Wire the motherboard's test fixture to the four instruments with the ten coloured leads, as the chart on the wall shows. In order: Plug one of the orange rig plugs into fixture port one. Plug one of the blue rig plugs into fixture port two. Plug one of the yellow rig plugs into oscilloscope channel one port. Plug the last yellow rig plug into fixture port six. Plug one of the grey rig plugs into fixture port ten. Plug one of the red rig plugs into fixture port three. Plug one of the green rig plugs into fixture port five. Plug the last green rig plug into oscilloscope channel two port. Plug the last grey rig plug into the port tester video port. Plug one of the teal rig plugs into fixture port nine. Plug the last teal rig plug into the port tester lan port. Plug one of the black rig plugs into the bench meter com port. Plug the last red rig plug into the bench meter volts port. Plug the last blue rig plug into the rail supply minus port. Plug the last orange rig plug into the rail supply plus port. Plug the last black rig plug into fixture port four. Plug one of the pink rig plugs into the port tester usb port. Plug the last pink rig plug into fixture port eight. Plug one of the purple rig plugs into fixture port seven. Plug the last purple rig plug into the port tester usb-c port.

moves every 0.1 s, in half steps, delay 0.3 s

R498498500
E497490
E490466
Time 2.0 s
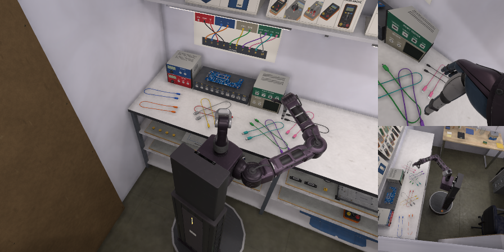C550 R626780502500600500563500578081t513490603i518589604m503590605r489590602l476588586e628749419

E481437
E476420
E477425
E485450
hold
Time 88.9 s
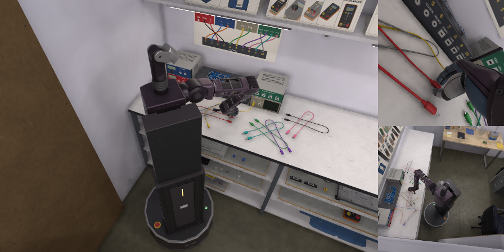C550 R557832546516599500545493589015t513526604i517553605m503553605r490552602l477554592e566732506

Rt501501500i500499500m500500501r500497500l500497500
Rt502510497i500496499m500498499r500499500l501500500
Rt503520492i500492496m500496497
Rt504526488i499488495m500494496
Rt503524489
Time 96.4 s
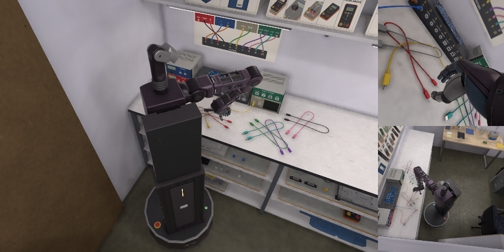C550 R540813527515599493538501593031t513518604i517561605m504561605r489561602l477563592e567717507

R476498510489404495500e504472488
R483500507494404498500
R489500505496404502500
R494500501495406504500
R500502500495406506500
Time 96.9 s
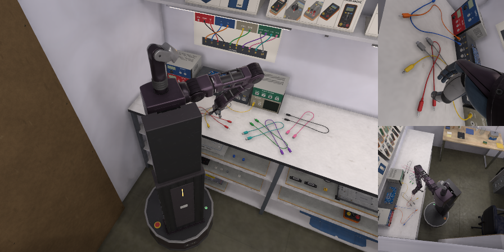C550 R533812531527596494464516592031t513518604i517561605m504561605r489561602l477563592e568711505

R504502498494408508500
R511504495493414507500
R514506495490420507500
R514508495486422509500
R516508495480418510500
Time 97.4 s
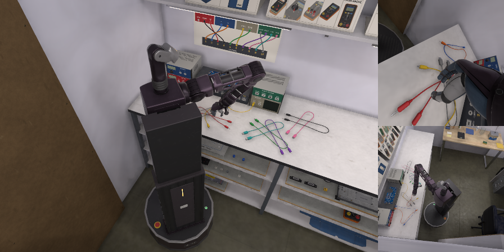C550 R533813531520597513406515529031t513518604i517561605m504561605r489561602l477563592e568706502

R523512492473412510500
R530518492466410510500
R531524491461420506500
R530528490460434503500
R524532490466456500500
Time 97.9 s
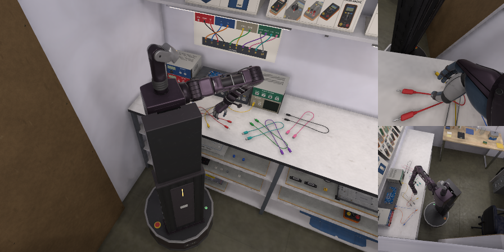C550 R538815529503600506409506458031t513518604i517561605m504561605r489561602l477563592e568714504

R516536492476480495500
R509532494487496493500
R504520495
hold
hold
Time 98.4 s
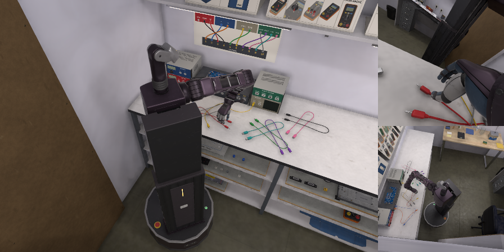C550 R544822527503598481433488426031t513518604i517561605m504561605r489561602l477563592e562729516

hold
R502508497t500504500i500496500m500495500r500495500l500497500
R507518493i500495500
R511528491500502500500i500495500m500495500r500495500l500496500
R510532493t500503500i500495500m500495500r500495500l500496500
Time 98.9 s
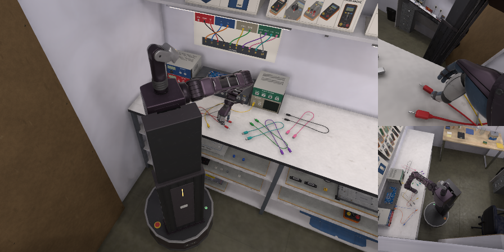C550 R545825526505598480433488427031t513518604i517561605m504561605r489561602l477563592e560731517

R505530494t500503500i500495500m500495500r500495500l500496500
R502524497t500503500i500495500m500495500r500495500l500495500
R498516499t500504500i500495500m500495500r500495500l500494500
R498508499i500495500m500495500r500495500l500494500
Rt500503500i500495500m500495500r500495500l500494500
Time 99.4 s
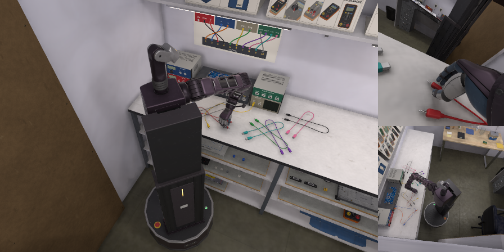C550 R547832524504598479432488428017t513523604i517553605m504552605r489552602l477556592e559735518

Rt499504500i500494500m500495500r500495500l500494500
Rt499499500i500498500r500495500l500494499
Rt500509498i500495498m500498499r500496500l500495499
Rt501519493i499491495m500496497
Rt502526489i499488494m500495496
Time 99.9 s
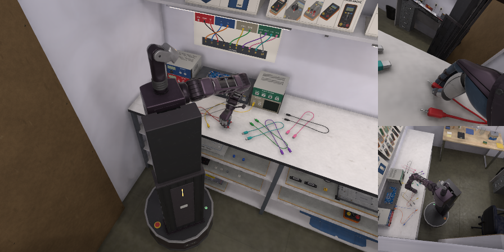C550 R548832525505598480432488428009t513525605i518547606m504546606r489545602l477547592e558737519

Rt502526490i499486494m500493496r500498500l500498500
hold
hold
Ri500484494m501492497r500498500l500499500
hold
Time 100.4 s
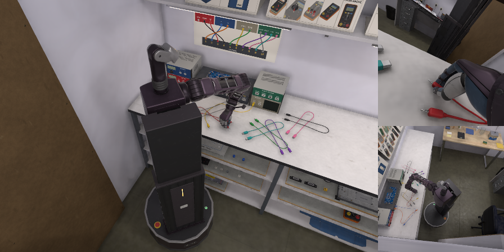C550 R548833524504598480432488428006t513527604i516547605m503546605r489541602l477542591e558737519

R496494502
R495478504503502500500t502525489i501484493m500491496r500498500l500499500
R491454509506508499500t502522492i501485494m500492497
R486430512508514499500t501518494i501487495m500493497
R476416522512524501500t501519494
R464412536514538501500t501522492i501485494m501492496
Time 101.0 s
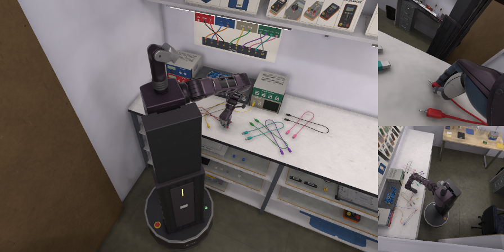C550 R547831525504598480432488428006t514528604i515547606m504546606r489540603l476541591e559736518

R449414550516552502500t501525490i500484494m501491496
R438422559517562500500t502527489i499482493
R429434564516564499500m500490496
R420444566514560498500t502527488
R413452565511548498500i499481492
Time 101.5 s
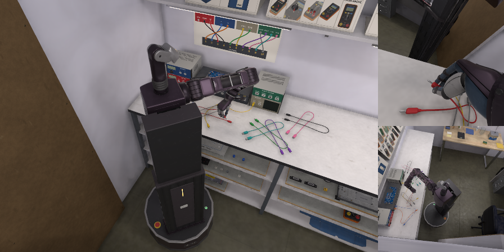C550 R542814531502599489419495442006t514527605i518546606m503545606r489539603l476540591e566720510

R407458563510538500500
R401464562507524500500
R399470558
R397474554502500501500t500521492i501484494m502492496
R396476551500492500500t500521493
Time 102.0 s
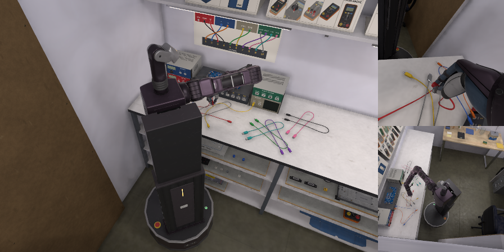C550 R522799548501600501401501488006t514528605i516547607m502545607r489539603l476540591e567715507

R395476550500486500500e450540575
R392476547499480502500e441534581
R391476545497478500500e432532579
R391476542497478500500e425532576
R391474542497482500500e421522571
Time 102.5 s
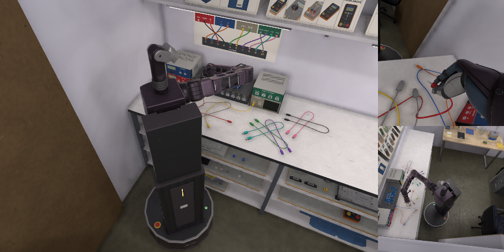C550 R497792562501600502401501488007t514526605i520545606m503545607r489539603l476540591e560724521

R393472541499486502500t501525491m501491496
R395468540499490502500t501528489i496485494m501490495
R396466538502494501500t502530487i496484493
R396460538t502531487i497483493m500489495
R398454535i501482492
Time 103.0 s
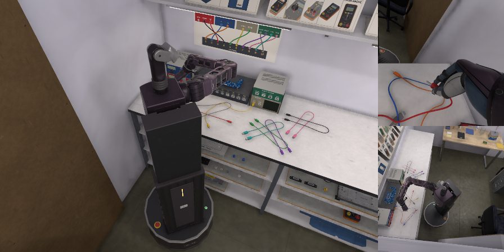C550 R474787573500600500404500473007t514525606i521544606m503544607r489540603l476540591e541731540

R400446532504504501500
R404438530506506502500
R411430524506508502500
R417420519509510501500t501527489i499483493m500490494
R427410512510512503500t501529488i499482492m500489494
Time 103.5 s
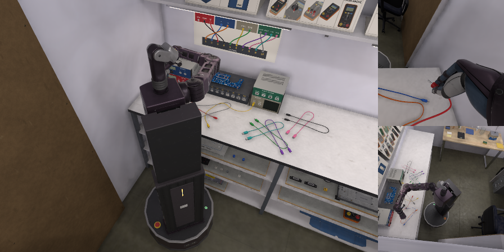C550 R446776584500600500405500470006t514526605i517545606m504544607r489539603l476540591e519729552

R438402504512512504500t500523491i499485494m499491495
R451394496512512504500
R460388491513512502500t500525491m499489495
R469384485513510502500
R476386482513510502500
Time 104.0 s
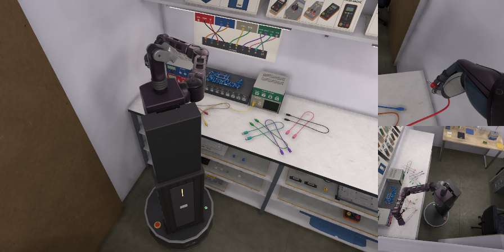C550 R427756589499600507402500478006t515526606i521545606m504545607r489539603l476540591e504719557

R481386481512510504500e493424493
R485384479510510503500e495412486
R491384479509510501500e492402480
R491384479507510500500e491400471
R492384480506508499500e486404465
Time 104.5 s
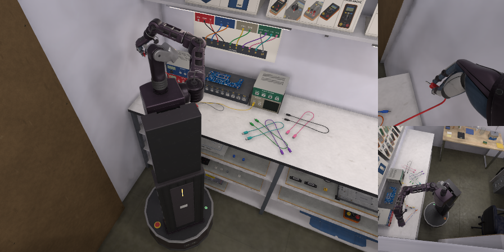C550 R420728587498598518401500487007t514525606i524543606m500545608r489539603l476540591e500703557

R494384478504508501500e483404458
R495390479504508501500e481412454
R496404482504508501500t503525490i492486494m504488494e480424456
R498426486t505526490i492485494e481442461
R497446490502504501500t506527488i492483492m503487493e483456468
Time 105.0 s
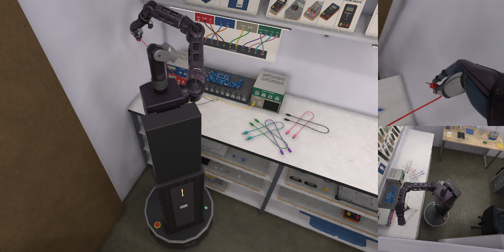C550 R418700583499597523400500495004t511528605i524543606m500545608r489539603l476540591e498679550

R497468493t507527488i494481492m501485492e490474480
R498484496
hold
hold
hold
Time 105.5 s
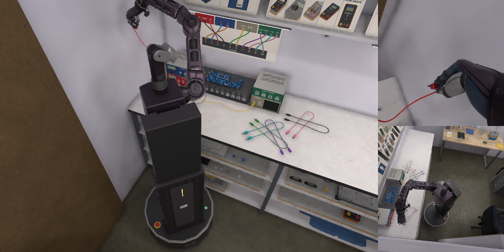C550 R418683580500597525400500500001t507531604i519545606m503546609r489539603l476540591e493665541

hold
hold
R496500495
hold
hold
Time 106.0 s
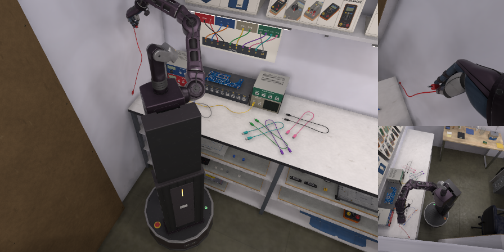C550 R418683580499597525400500500001t506531604i518544606m500544608r489539603l476540591e493665541

hold
hold
hold
hold
hold
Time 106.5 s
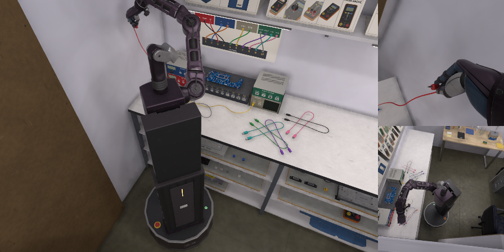C550 R417683580499597525400500500001t506531604i518544606m500545608r489539603l476540591e493665541

hold
hold
hold
hold
hold
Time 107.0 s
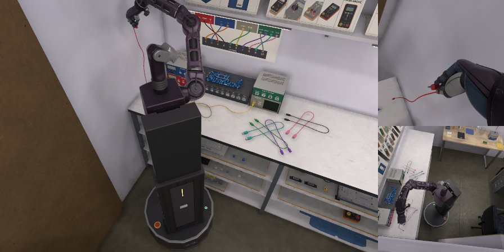C550 R417683580499597525400500500001t506531604i518544606m500545608r489539603l476540591e493665541

hold
hold
hold
hold
hold
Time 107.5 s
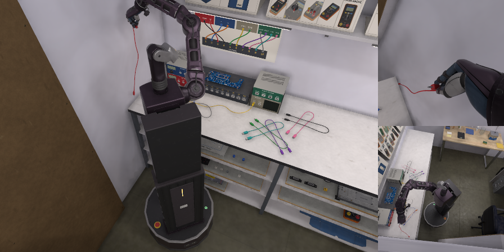C550 R417683580499597525400500500001t506531604i518544606m500545608r489539603l476540591e493665541

hold
hold
hold
hold
hold
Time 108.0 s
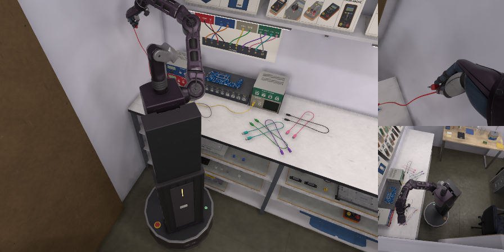C550 R417683580499597525400500500001t505531604i518544606m500545608r489539603l476540591e493665541

hold
hold
hold
hold
hold
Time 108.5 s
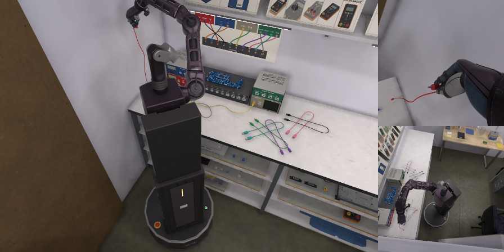C550 R417683580499597525400500500001t505531604i518544606m500545608r489539603l476540591e493665541

hold
hold
hold
hold
hold
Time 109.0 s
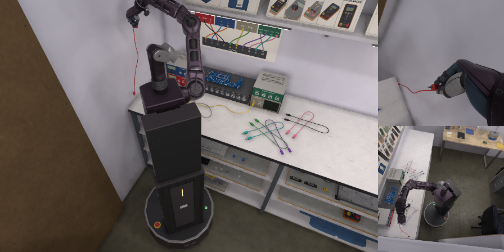C550 R417683580499597525400500500001t505531604i518544606m500545608r489539603l476540591e493665541

hold
hold
hold
hold
hold
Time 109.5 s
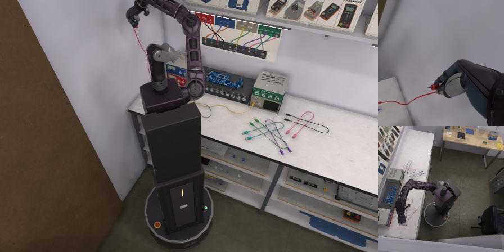C550 R417683580499597525400500500001t505531604i518544606m500545608r489539603l476540591e493665541

hold
hold
hold
hold
hold
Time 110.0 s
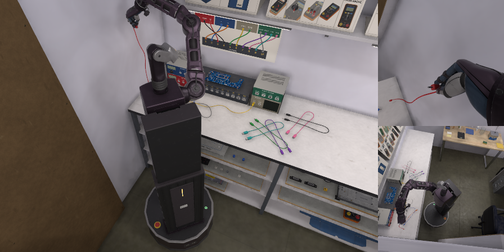C550 R417683580499597525400500500001t505531604i518544606m500545608r489539603l476540591e493665541

hold
hold
hold
hold
hold
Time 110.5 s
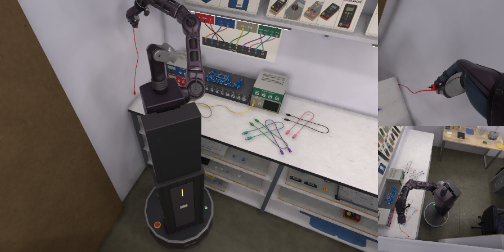C550 R417683580499597525400500500001t505531604i518544606m500545608r489539603l476540591e493665541

hold
hold
hold
hold
hold
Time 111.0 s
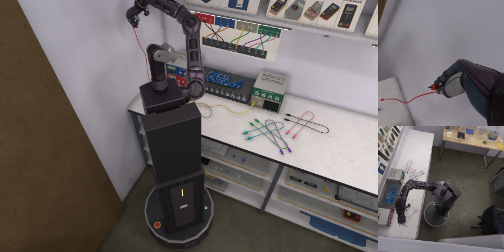C550 R417683580499597525400500500001t505531604i518544606m500545608r489539603l476540591e493665541

hold
hold
hold
hold
hold
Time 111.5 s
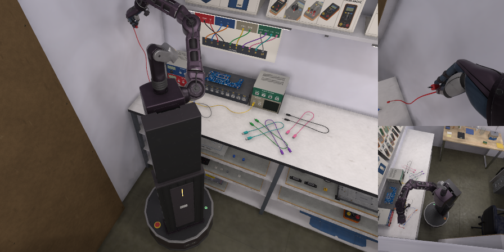C550 R417683580499597525400500500001t505531604i518544606m500545608r489539603l476540591e493665541

hold
hold
hold
hold
hold
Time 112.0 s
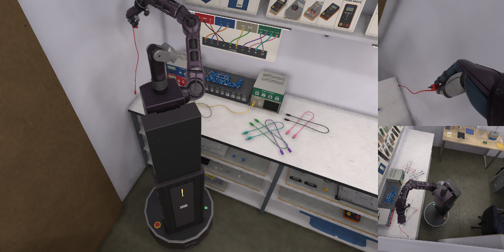C550 R417683580499597525400500500001t505531604i518544606m500545608r489539603l476540591e493665541

hold
hold
hold
hold
hold
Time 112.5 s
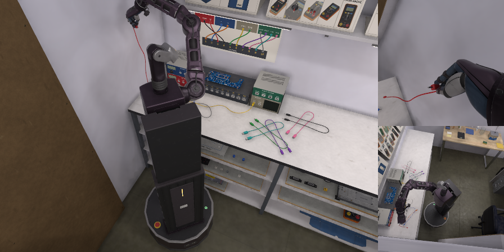C550 R417683580499597525400500500001t505531604i518544606m500545608r489539603l476540591e493665541

hold
hold
hold
hold
hold
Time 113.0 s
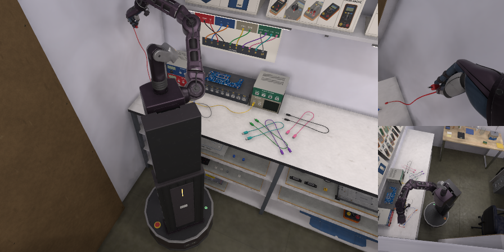C550 R417683580499597525400500500001t505531604i518544606m500545608r489539603l476540591e493665541

hold
hold
hold
hold
hold
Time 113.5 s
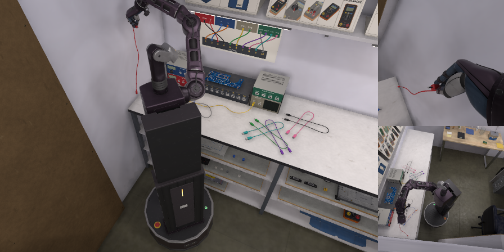C550 R417683580499597525400500500001t505531604i518544606m500545608r489539603l476540591e493665541

hold
hold
hold
hold
hold
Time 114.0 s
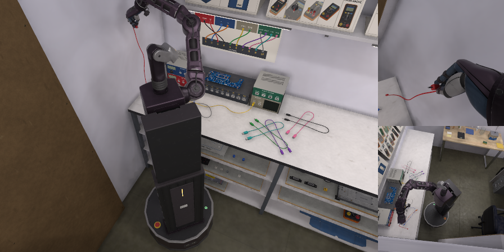C550 R417683580499597525400500500001t505531604i518544606m500545608r489539603l476540591e493665541

hold
hold
hold
hold
hold
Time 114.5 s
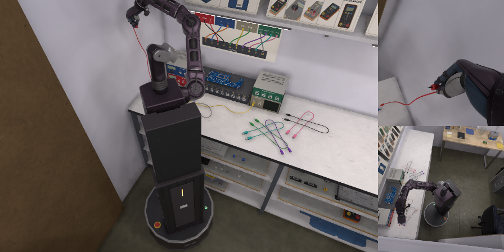C550 R417683580499597525400500500001t505531604i518544606m500545608r489539603l476540591e493665541

hold
hold
hold
hold
hold
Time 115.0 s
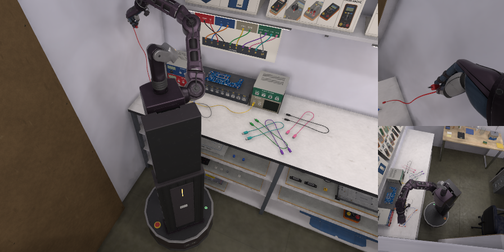C550 R417683580499597525400500500001t505531604i518544606m500545608r489539603l476540591e493665541

hold
hold
hold
hold
hold
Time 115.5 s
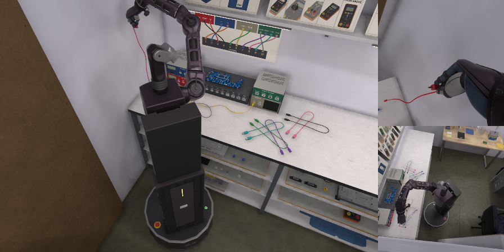C550 R417683580499597525400500500001t505531604i518544606m500545608r489539603l476540591e493665541

hold
hold
hold
hold
hold
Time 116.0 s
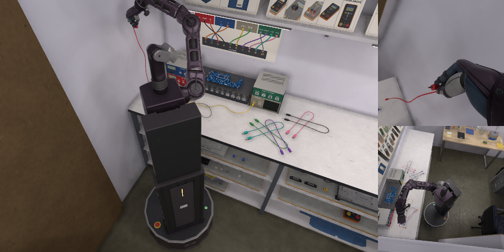C550 R417683580499597525400500500001t505531604i518544606m500545608r489539603l476540591e493665541

hold
hold
hold
hold
hold
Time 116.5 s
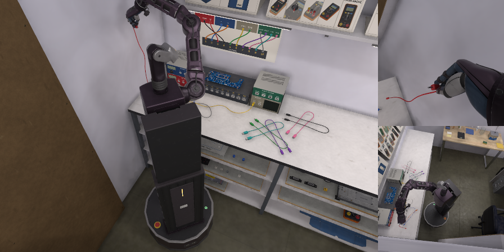C550 R417683580499597525400500500001t505531604i518544606m500545608r489539603l476540591e493665541

hold
hold
hold
hold
hold
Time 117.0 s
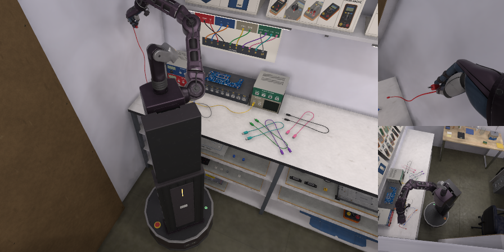C550 R417683580499597525400500500001t505531604i518544606m500545608r489539603l476540591e493665541

hold
hold
hold
hold
hold
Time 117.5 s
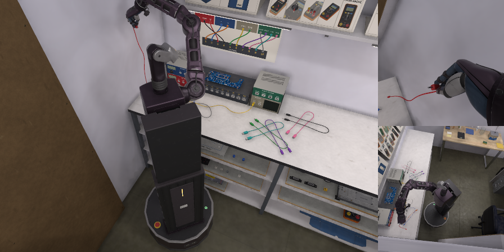C550 R417683580499597525400500500001t505531604i518544606m500545608r489539603l476540591e493665541

hold
hold
hold
hold
hold
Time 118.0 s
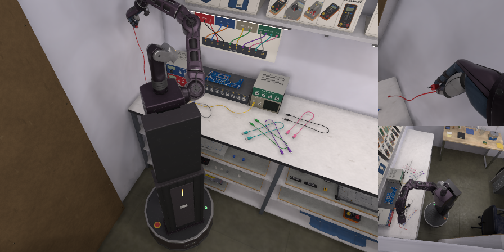C550 R417683580499597525400500500001t505531604i518544606m500545608r489539603l476540591e493665541

hold
hold
hold
hold
R488510489
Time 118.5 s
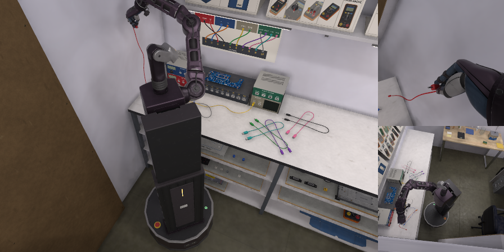C550 R417683580499597525400500500001t505531604i518544606m500545608r489539603l476540591e493665541

R477524481498500499500
R461540472
R453552466498500499500
R449568458497498500500
R455580453t509524490i498483492m504488493
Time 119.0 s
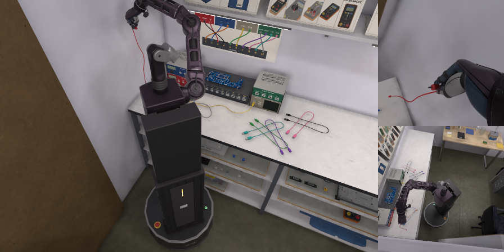C550 R416685579500597524400500500000t505531604i518544606m500545608r489539603l476540591e493665541

R478590452494496501500t509522492i498485493m504488494
R506592455493494500500t509524490i498483492m503487493
R538588461493490500500t510526489i498483492m500485492
R563580467493490500500t512527488i497483492
R580570474493490500500t513526489i498485493
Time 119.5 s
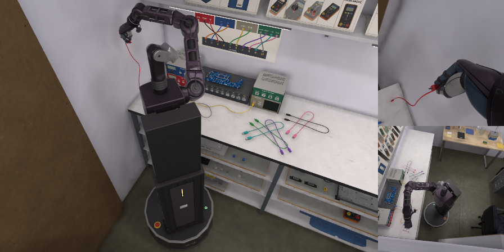C550 R406702569500598522400500498001t505531604i518543606m504546609r489539603l476540591e492668543

R587562479491490499500t516519492
R590560481491492499500t512511495i500498499
R589558483492492497500
R574548487494494498500
R540526492t512510497i500502501m496493495r500503500l500501500
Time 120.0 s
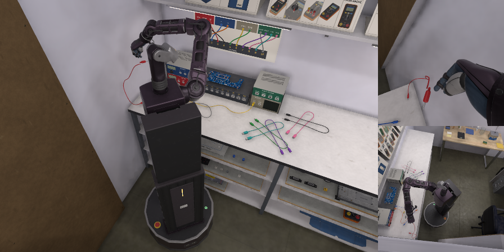C550 R421722562498599516400500490000t502545598i516528599m508543607r489539603l476540591e509675546

R511508495l501503500
Rt512508498i500503501
R497500498500500500500t513497503i501507503m500494496
Rt513496502i501507503m501494497r500501500
Rt513492504i501508504m501495498
